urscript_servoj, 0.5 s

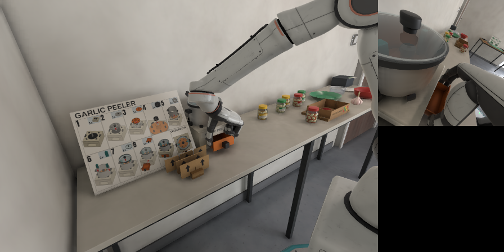R joints -14 20 105 -63 85 117, 590 -22 52, 18 -5 -98, -28 -96 0, 95, tips 22 6 176, 34 122 178, 9 122 178, -14 61 80, -32 60 72. Torso joints 401. Base. Camera 172 574 463, 65 -63 -42, -72 -69 -8
servoj([-0.2413, 0.3498, 1.8340, -1.1044, 1.4891, 2.0421])
rq_move(78)
set_thumb([0.022, 0.006, 0.176])
set_index([0.034, 0.122, 0.178])
set_middle([0.009, 0.122, 0.178])
set_ring([-0.014, 0.061, 0.080])
set_little([-0.032, 0.060, 0.072])
set_torso([0.401])
set_base([0.000, 0.000, 0.0000])

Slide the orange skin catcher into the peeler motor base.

servoj([-0.2408, 0.3037, 1.8341, -1.1045, 1.5347, 1.9886])
rq_move(45)
set_thumb([0.022, -0.001, 0.176])
set_index([0.034, 0.133, 0.178])
set_middle([0.009, 0.134, 0.178])
set_ring([-0.014, 0.057, 0.085])
set_little([-0.032, 0.058, 0.076])
